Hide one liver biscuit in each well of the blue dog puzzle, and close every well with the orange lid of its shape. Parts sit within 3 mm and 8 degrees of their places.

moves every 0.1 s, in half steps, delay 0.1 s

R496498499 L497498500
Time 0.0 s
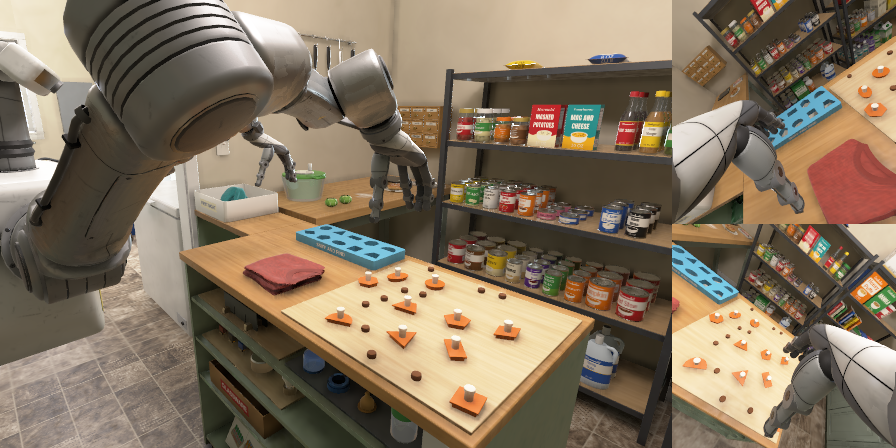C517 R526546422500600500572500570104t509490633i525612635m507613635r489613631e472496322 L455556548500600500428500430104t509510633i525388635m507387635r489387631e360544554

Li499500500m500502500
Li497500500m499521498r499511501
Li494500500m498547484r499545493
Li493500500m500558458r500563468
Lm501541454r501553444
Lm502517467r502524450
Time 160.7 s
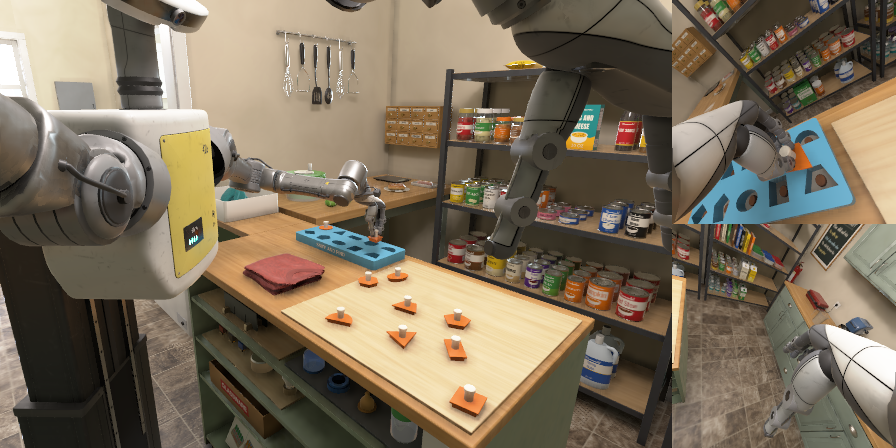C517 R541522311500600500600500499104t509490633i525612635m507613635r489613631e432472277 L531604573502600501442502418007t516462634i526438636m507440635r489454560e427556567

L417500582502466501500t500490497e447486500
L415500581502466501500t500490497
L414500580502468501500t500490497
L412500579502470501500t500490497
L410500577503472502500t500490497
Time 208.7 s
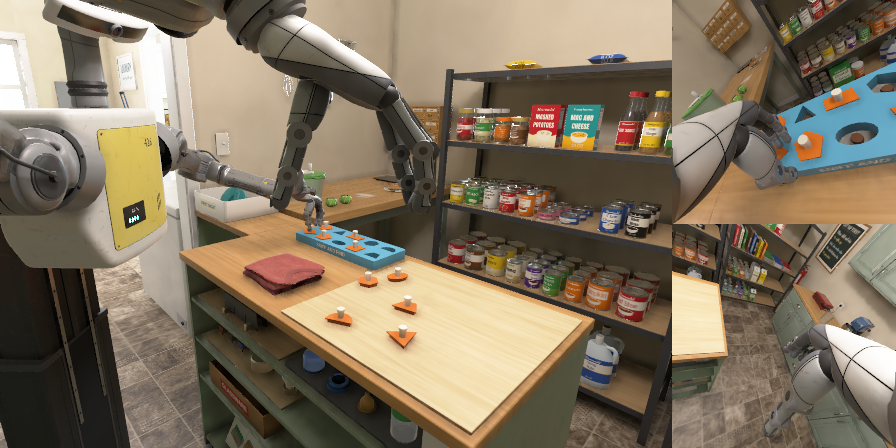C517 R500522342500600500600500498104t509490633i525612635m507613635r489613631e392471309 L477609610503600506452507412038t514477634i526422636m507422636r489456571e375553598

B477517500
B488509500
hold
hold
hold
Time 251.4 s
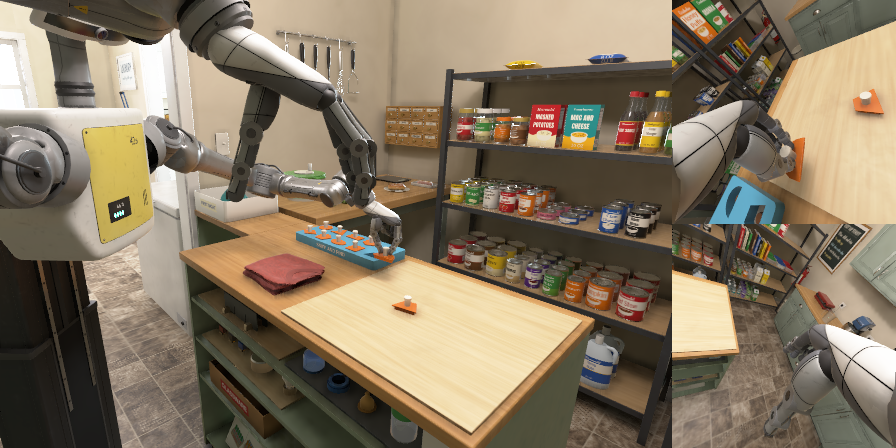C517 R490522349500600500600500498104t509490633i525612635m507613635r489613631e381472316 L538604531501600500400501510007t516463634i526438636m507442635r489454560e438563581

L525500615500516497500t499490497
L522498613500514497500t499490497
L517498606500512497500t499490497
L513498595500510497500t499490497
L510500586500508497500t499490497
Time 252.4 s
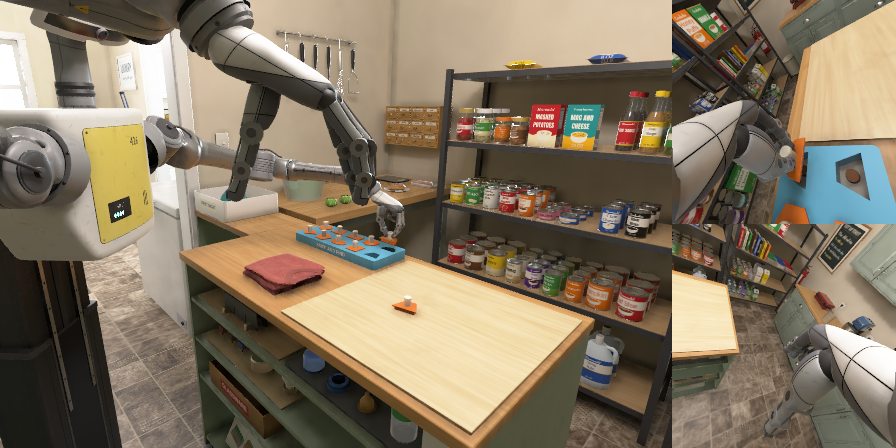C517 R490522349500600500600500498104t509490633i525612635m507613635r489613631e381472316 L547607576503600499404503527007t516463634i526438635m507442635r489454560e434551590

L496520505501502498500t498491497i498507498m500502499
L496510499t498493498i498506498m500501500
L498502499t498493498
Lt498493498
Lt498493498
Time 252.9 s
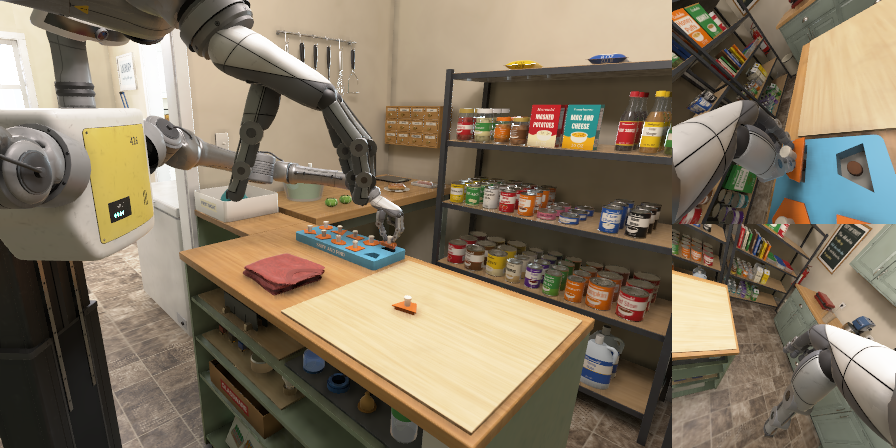C517 R490522349500600500600500498104t509490633i525612635m507613635r489613631e381472316 L547612578504600499404504528007t516463634i526437636m507442636r489454560e434553589

Lt498493498r500500501
Lt498493498
L497496498t498493498
Lt498493498
L497496498t498493498
Lt497493498
Lt497493498
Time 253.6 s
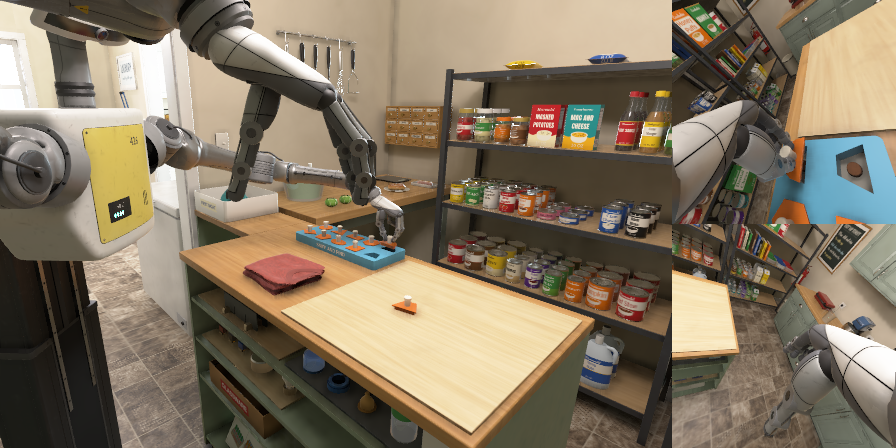C517 R490522349500600500600500498104t509490633i525612635m507613635r489613631e381472316 L547611577504600499404504528007t516463634i526437636m507442636r489454561e434553589

Lt497493498
L497500500501498498500t497493498
L495504504501494496500t497493498
L495508504499494494500t497493498
L495508504501496496500t497493498
L497508500t497493498
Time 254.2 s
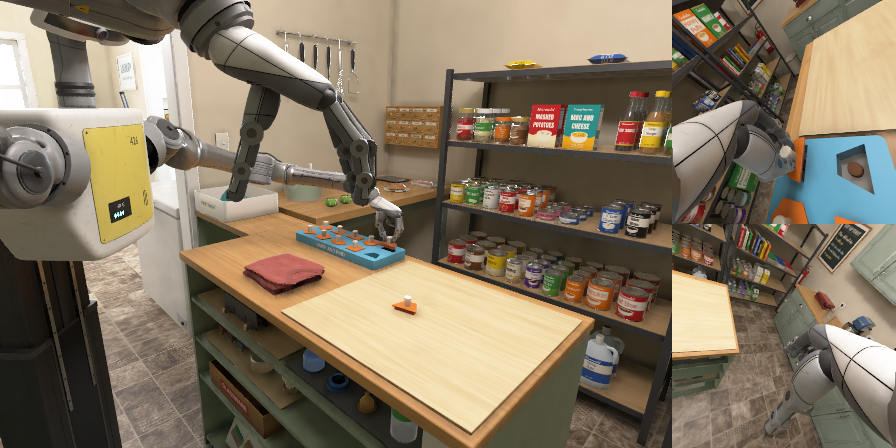C517 R490522349500600500600500498104t509490633i525612635m507613635r489613631e381472316 L547612578506600499403506525008t516463634i526438636m507442636r489454561e432555590

L498510499t497493498
L498512499t497493498
L497516500t497493498
L497512500t497493498
Lt497493498
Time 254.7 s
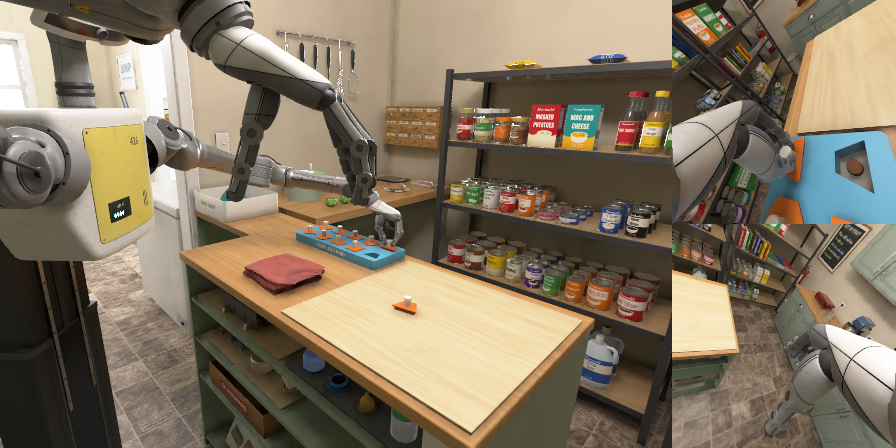C517 R490522349500600500600500498104t509490633i525612635m507613635r489613631e381472316 L547616578507600500403506524008t516463634i526438635m507442636r489454561e432556589

Lt497493498
Lt497493498
Lt497493498
Lt497493498
Lt497495498i499504498
Lt499498500i500501500m500501500
Lt500501500i500499500m500499500
L498496499
L498494499t500501500i500499500m500498500
Lt500501500i500499500
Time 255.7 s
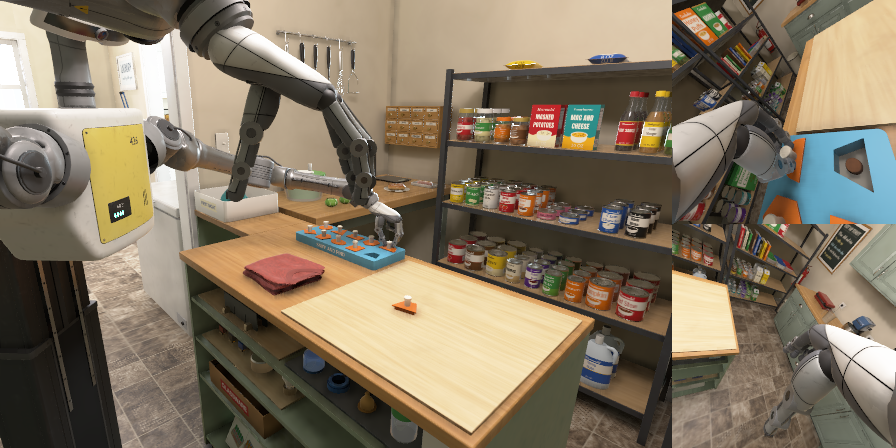C517 R490522349500600500600500498104t509490633i525612635m507613635r489613631e381472316 L547616578507600500403506524010t516465634i526436636m507441636r489454561e432557589

L497492500t500503500i500497500m500496500
L497486500t499506500i500494500m500492500r500501503
L497480500t499509500i500491500m500487500r500501506
L497470500t498510500i500490500m500486500r500502507
L498462496r500501506
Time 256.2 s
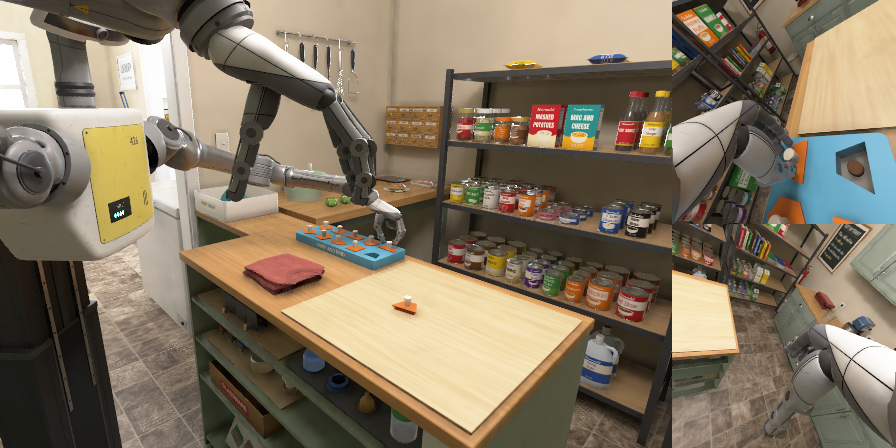C517 R490522349500600500600500498104t509490633i525612635m507613635r489613631e381472316 L547614578507600500403507524027t515472634i526428636m507430636r489455565e432556590

L497470478t500503500i500496500r500501504
L497486455
L499494429499498502500t500499500r500500502e513506490
L501494407499496502500r500500501
L500492392500496500500
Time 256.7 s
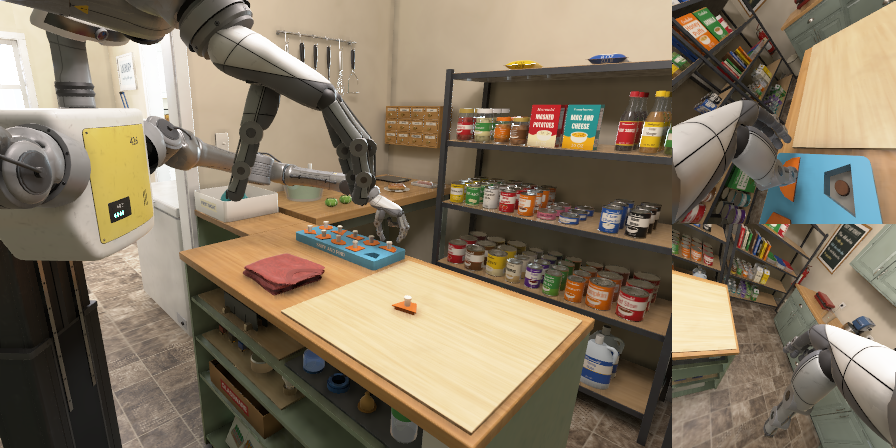C517 R490522349500600500600500498104t509490633i525612635m507613635r489613631e381472316 L547609567506600500403506523038t514477634i526423636m507423636r489456571e432554590

L498494385500494503500
L497494382500494503500
L499496383500492503500
L499498383499490502500
L499498383499490502500
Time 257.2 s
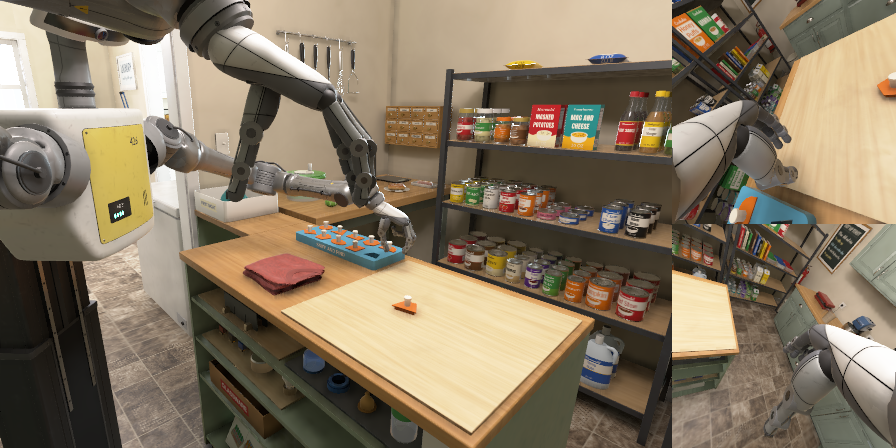C517 R490522349500600500600500498104t509490633i525612635m507613635r489613631e381472316 L547608537504600500402504517038t514476634i526423636m507423636r489456571e439561582

L499498383500490503500
L500498384500490503500
L498498388500490503500e548518431
L499498393499490504500e545512431
L499498403500492503500e540510432
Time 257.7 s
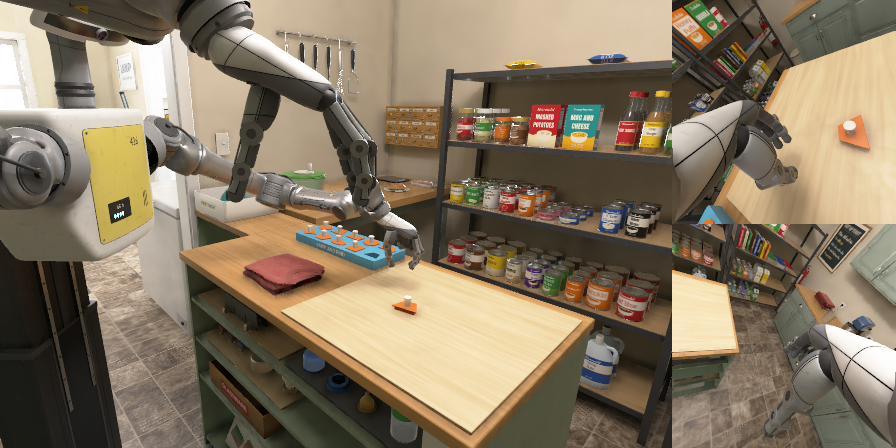C517 R490522348500600500600500498104t509490633i525612635m507613635r489613631e381472316 L546608507502600501400502507038t514476634i526423636m507423636r489456571e449569566

L499498413499494502500
L498500428499496502500
L497502438500496500500
L499504449500496500500
L498504460
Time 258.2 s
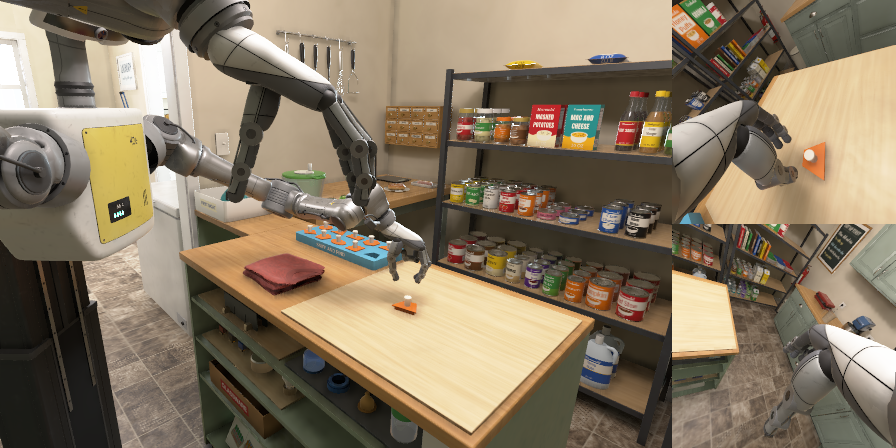C517 R490522348500600500600500498104t509490633i525612635m507613635r489613631e381472316 L546608487500600500400500502038t514476634i526423636m507423636r489456571e457571551

L498508476
L497514490
hold
L498502503
hold
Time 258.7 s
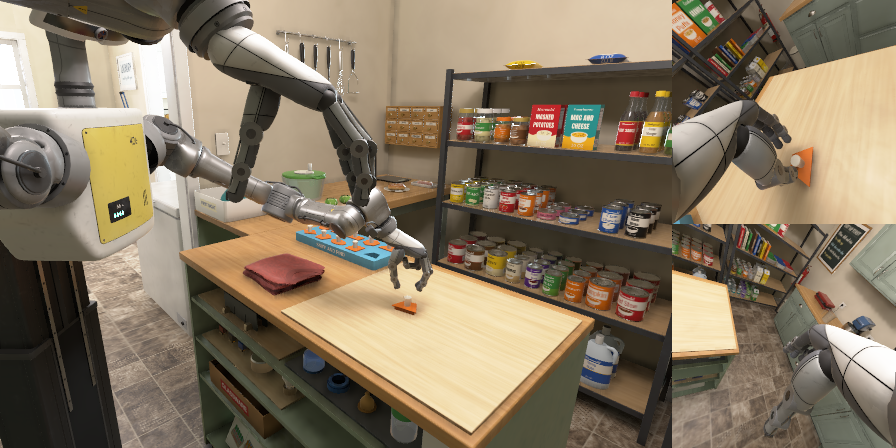C517 R490522348500600500600500498104t509490633i525612635m507613635r489613631e381472316 L546611482500600500400500501038t514476634i526423636m507423636r489456571e458573545

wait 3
L498500506
hold
L498498503
hold
hold
L498520503t500498500i500503500m500503500
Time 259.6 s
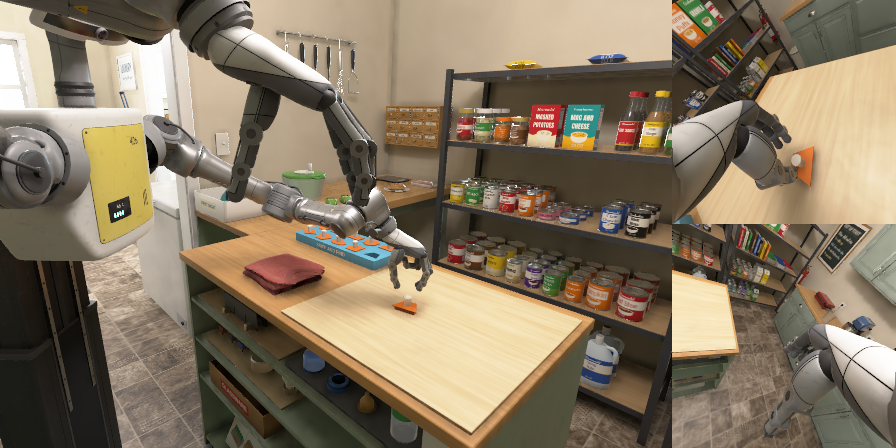C517 R490522348500600500600500498104t509490633i525612635m507613635r489613631e381472316 L546611482500600500400500502038t514476634i526423636m507423636r489456571e458573546

L499542504t501495500i500506500m500506500
L499548504t501495500i500506500
L498540503t501495500i500506500m500506500
L496524502t501496500i500506500m500506500e497506498
L499510502t501496500i500506500m500506500
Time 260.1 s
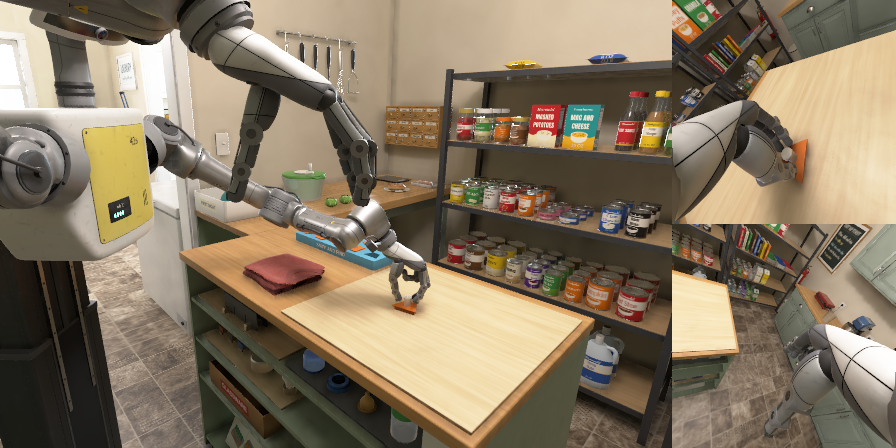C517 R490522348500600500600500498104t509490633i525612635m507613635r489613631e381472316 L546620483500600500400500502024t515470634i526430636m507430636r489456571e456577545

Lt501496500i500506500m500506500
Lt501496500i500506500m500506500
Lt501496500i500506499m500506499
Lt501496500i500507499m500506499
Lt500501500i499501500m500506500
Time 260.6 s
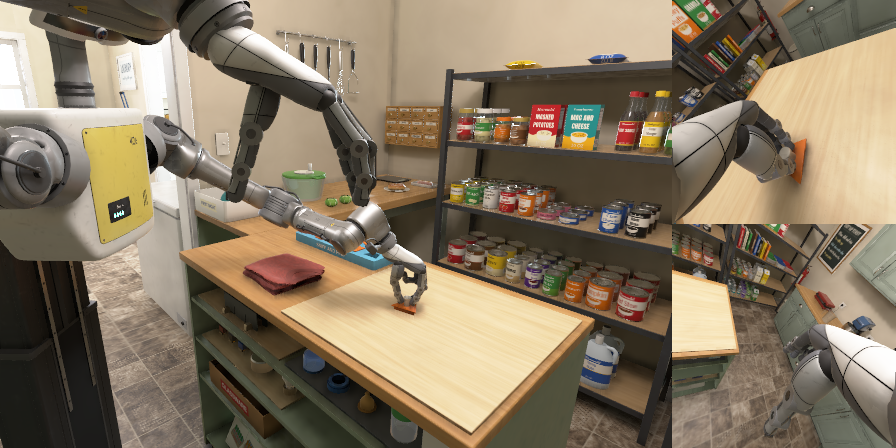C517 R490522348500600500600500498104t509490633i525612635m507613635r489613631e381472316 L546621483500600500400500502011t516466635i526438636m507439636r489456571e456577545

Lt500497499i499501499m500501499
Lt501491498i499503499m500501499r500500499
Lt501488497m500501498r500500497
L496494502t501491498i499505499
L496478502t501491498i498506498m500505498r500500497
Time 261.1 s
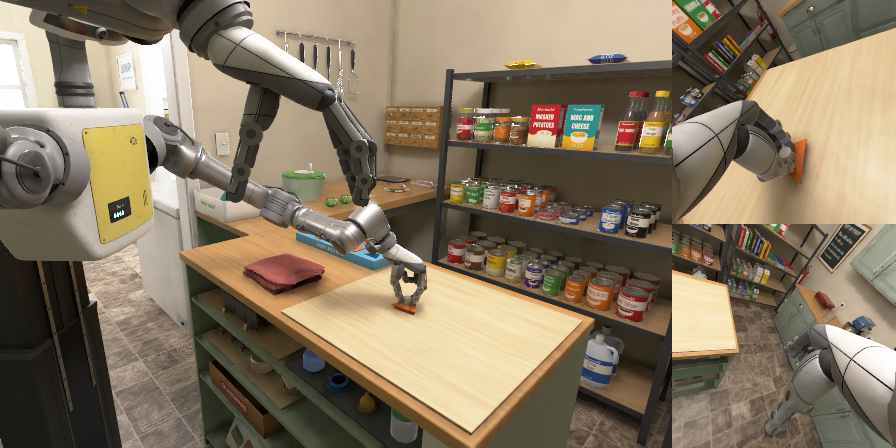C517 R490522348500600500600500498104t509490633i525612635m507613635r489613631e381472316 L546621483500600500400500502008t516464634i526439636m507440635r489456569e456577545

L498458506t500492498i498507498r500500497
L496436522t501491498r500500497
L489426544500502500500t501491497r500500497
L483438575t501490497r500499497
L479458600500504500500t501488497r500499497e471472581
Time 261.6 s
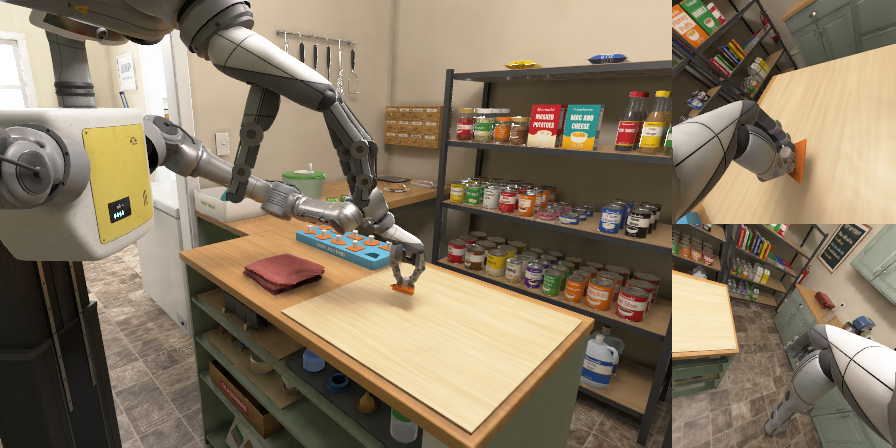C517 R490522348500600500600500498104t509490633i525612635m507613635r489613631e381472316 L545608488501600500400501502008t516464634i526439636m507441635r489456565e457573550

L475480615500506500500t501488497i499507497m499505498r500499497e457476588
L476492617500506500500t501488497e449480587
L476498617498508499500t501489496r500499498
L476498617498510499500t501489497
L474498616500510500500t500489497r500499499
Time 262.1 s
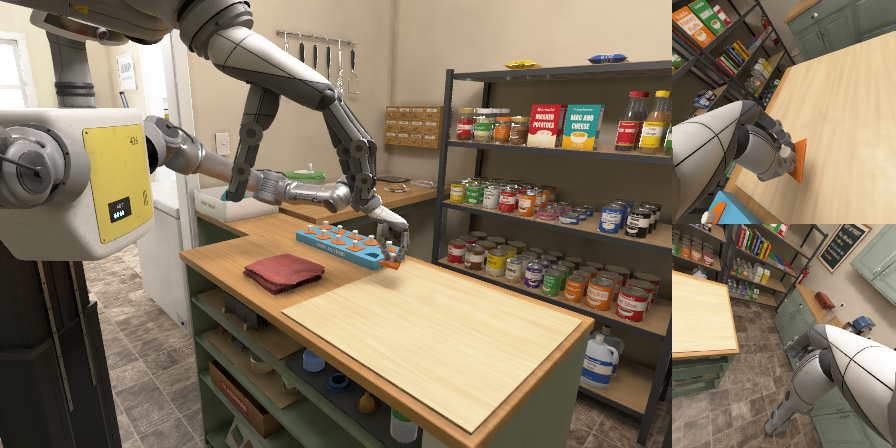C517 R490522349500600500600500498104t509490633i525612635m507613635r489613631e381472316 L540604518502600500400502508007t516463634i527439636m506441635r489454561e445567572

L475500615500510500500t500489497
L476498610498510499500t500489497m500504498
L477498606498510499500t500489497
L480500595501508498500t500489497
L481502584501506498500t500489497
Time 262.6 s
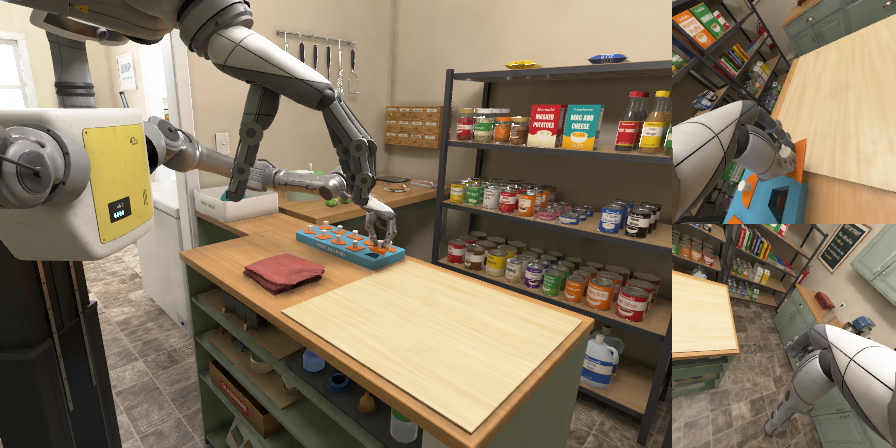C517 R490522349500600500600500498104t509490633i525612635m507613635r489613631e381472316 L534604546503600499402503518007t516464634i527439636m506442635r489454560e430560589

L484506573500506500500t500489497
L485514562t500489497
L489520544500502500500t500489497e484492511
L492524530t500489497e491498505
L496524515t500489497
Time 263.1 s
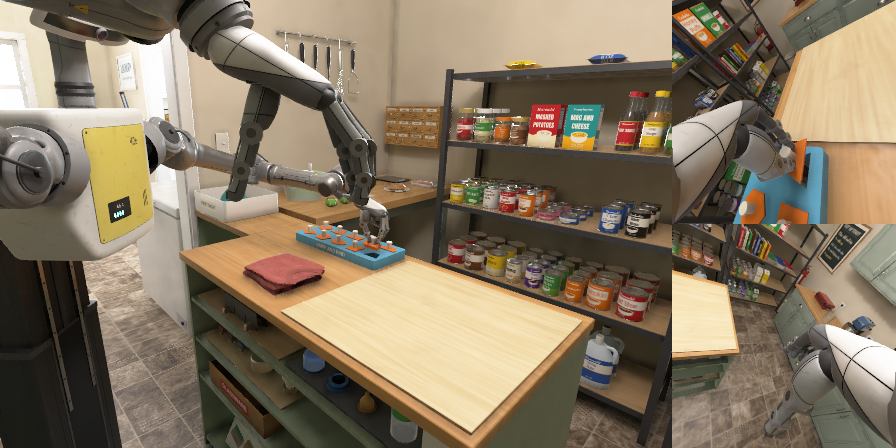C517 R490522349500600500600500498104t509490633i525612635m507613635r489613631e381472316 L532608562503600499402503521007t516464634i527439636m506442635r489454560e422555596

L496520505t500489497
L496510499t500489497
Lt500489497
Lt500489496i498507497
Lt500489496
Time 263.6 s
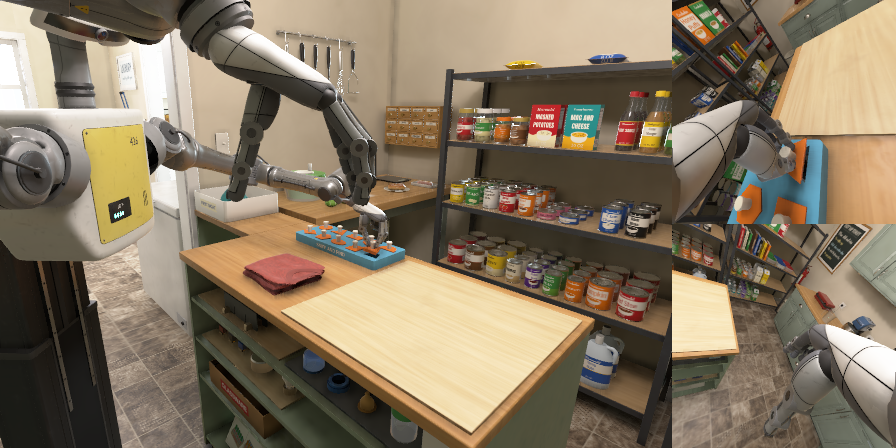C517 R490522349500600500600500498104t509490633i525612635m507613635r489613631e381472316 L531611564503600500402503521007t516464634i527439636m506442635r489454560e421556596

Lt500489497
Lt500489497
L498498499t500489497
L500498497t500489497
Lt500489497
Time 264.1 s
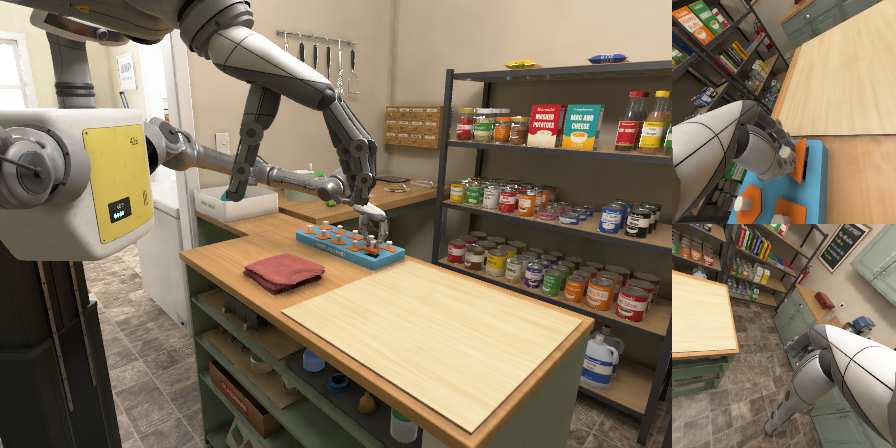C517 R490522349500600500600500498104t509490633i525612635m507613635r489613631e381472316 L531611563503600500402503521007t516464634i526439635m506442635r489454560e421556596

Lt499489497
Lt499489497
Lt499489497
L497502500500502497500t499489497i498507498
L496508502499504494500t499489497
L496512505500502493500t499489497
L498514503t499489496
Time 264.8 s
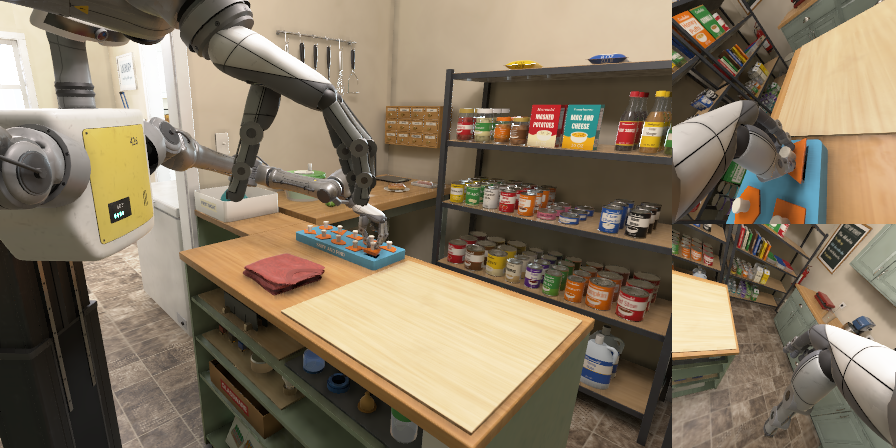C517 R490522349500600500600500498104t509490633i525612635m507613635r489613631e381472316 L531613563505600499403505523007t516464634i526439636m506442635r489454560e420557596

L497516500t499489496
L498516499t499489496
L498512499t499489497i498508497
Lt499489497
L497500500t499489497
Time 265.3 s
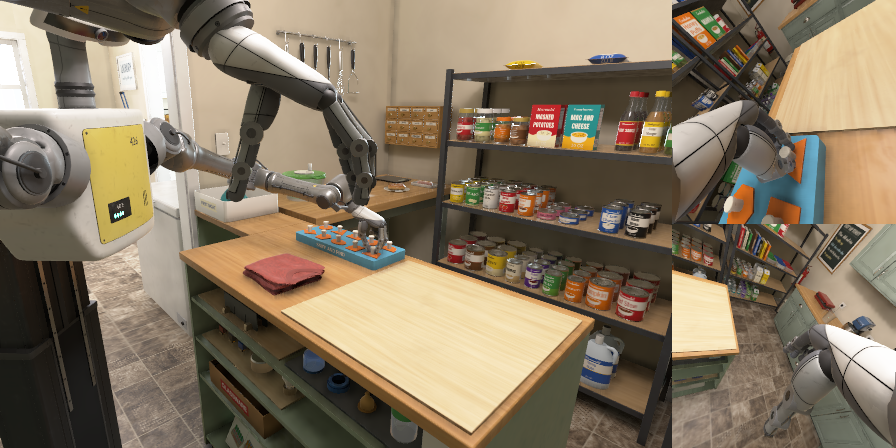C517 R490522349500600500600500498104t509490633i525612635m507613635r489613631e381472316 L532617564507600500403507523007t516464634i526440636m506442635r489454560e419559595

Lt499489497
Lt499489497
Lt499494499i499504499m500502499
L497498500t500500499i500501500m500501500
L497496500t500501500i500499500m500499500
hold
L498494499t500501500i500499500m500498500
Li500499500
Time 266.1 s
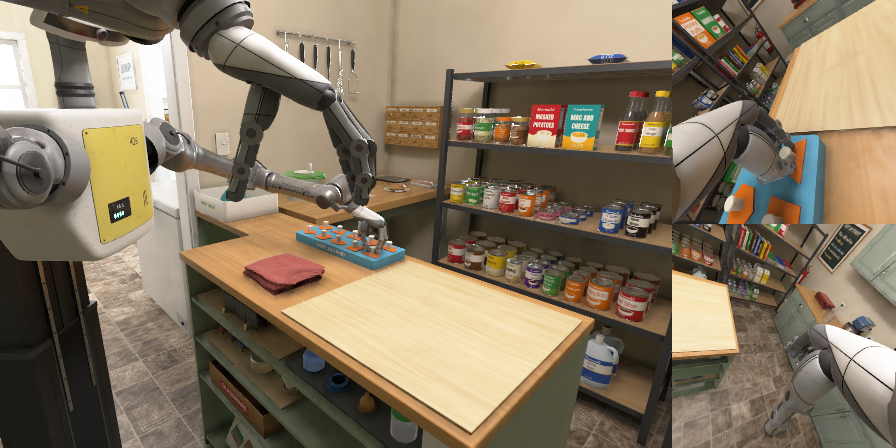C517 R490522349500600500600500498104t509490633i525612635m507613635r489613631e381472316 L531616564507600500403506523010t516466634i526438636m506441635r489454560e419559595

L497490500t499505500i500495500m500494500r500500501
L497484500t499507500i499489499m500488500r500502505
L499474502t498510500i499488500m500486500r500501506
L498464499t499509500i500489500m500488500r500501506
L498456499t499505500i500494500r500501506
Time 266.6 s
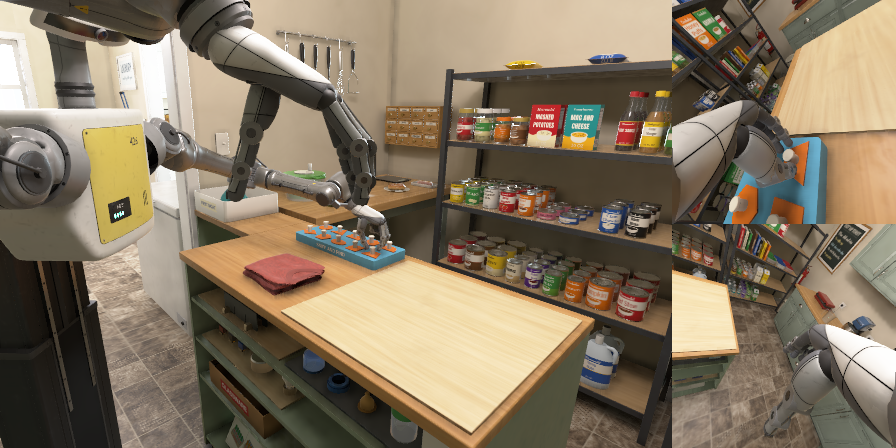C517 R490522349500600500600500498104t509490633i525612635m507613635r489613631e381472316 L531613564507600500403507522028t515473634i526428635m506429635r489455564e419558596

L498452499t500501500
L497440498t500499500r500501503
L495422494
L492408484t500499500r500500501
L488400470
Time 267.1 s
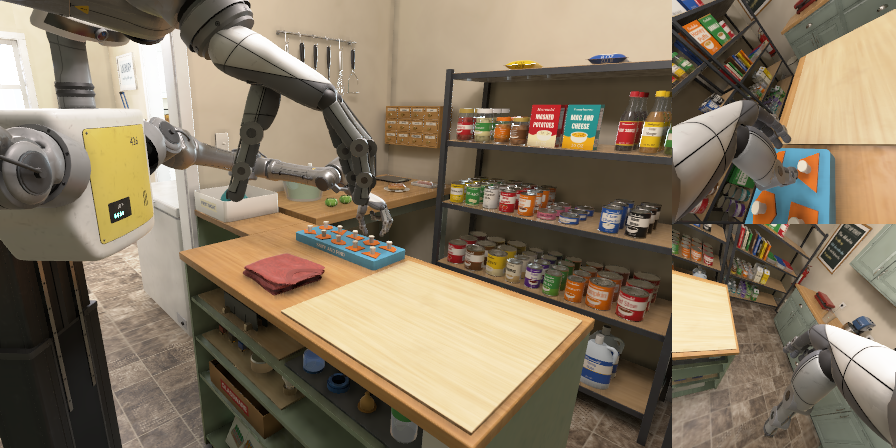C517 R490522349500600500600500498104t509490633i525612635m507613635r489613631e381472316 L531599563507600500403507522039t514477634i526422635m506422635r489457571e419550599

L481414453
L475444438
L472470435
L475488441
L481496453
